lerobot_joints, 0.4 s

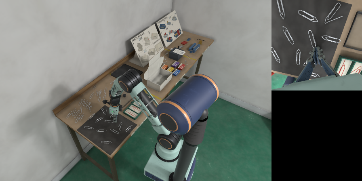R joints 4 39 -15 111 26 31 120, 492 -120 21, 7 4 -100, 37 -93 -1, 0. Torso joints 381. Base. Camera -94 554 1186, 36 -62 -70, -87 -49 -2
{"j1.pos": 4.4, "j2.pos": 38.8, "j3.pos": -15.2, "j4.pos": 110.5, "j5.pos": 25.9, "j6.pos": 30.8, "j7.pos": 120.3, "grip.pos": 0, "t1.pos": 381.4, "forward.pos": 0.0, "left.pos": 0.0, "turn_left.pos": 0.0}

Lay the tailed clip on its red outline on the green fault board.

{"j1.pos": 3.6, "j2.pos": 36.3, "j3.pos": -16.4, "j4.pos": 110.5, "j5.pos": 24.6, "j6.pos": 33.4, "j7.pos": 120.4, "grip.pos": 0, "t1.pos": 381.5, "forward.pos": -0.1, "left.pos": -0.1, "turn_left.pos": 0.0}
